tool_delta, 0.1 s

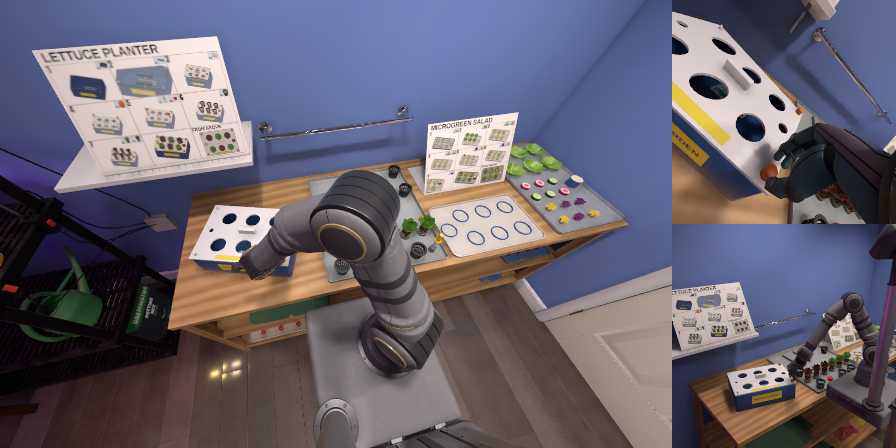R -171 638 323, 0 100 0, 11 0 99, 21, tips 12 23 104, 20 56 106, 5 56 105. Base. Head -13 55. Camera 1522, 0 82 58, 100 0 0

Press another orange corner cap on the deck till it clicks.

R500500495500500500501t500501500i500500500m500500500 B500500500
